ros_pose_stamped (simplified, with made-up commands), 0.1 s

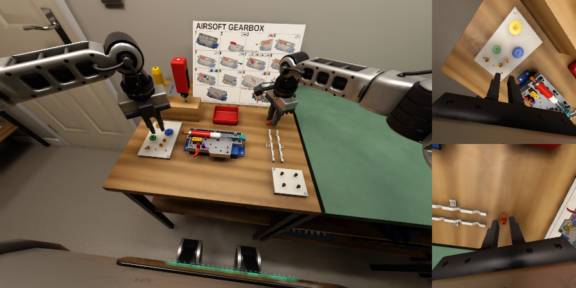R 577 -163 25, 0 0 -100, 92 38 0, 23. L 420 220 102, 0 0 -100, 49 -87 0, 17. Base. Head 6 52. Camera 115 8 439, 61 6 -79, 11 -99 0
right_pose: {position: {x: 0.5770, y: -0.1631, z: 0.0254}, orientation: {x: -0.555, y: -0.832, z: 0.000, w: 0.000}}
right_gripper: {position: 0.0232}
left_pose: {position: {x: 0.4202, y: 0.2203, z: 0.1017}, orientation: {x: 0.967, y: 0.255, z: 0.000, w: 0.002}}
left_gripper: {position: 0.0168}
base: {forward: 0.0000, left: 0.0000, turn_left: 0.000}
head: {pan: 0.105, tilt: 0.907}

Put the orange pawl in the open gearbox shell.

right_pose: {position: {x: 0.5770, y: -0.1630, z: 0.0254}, orientation: {x: -0.555, y: -0.832, z: -0.001, w: 0.000}}
right_gripper: {position: 0.0071}
left_pose: {position: {x: 0.4202, y: 0.2203, z: 0.1016}, orientation: {x: 0.967, y: 0.255, z: 0.000, w: 0.002}}
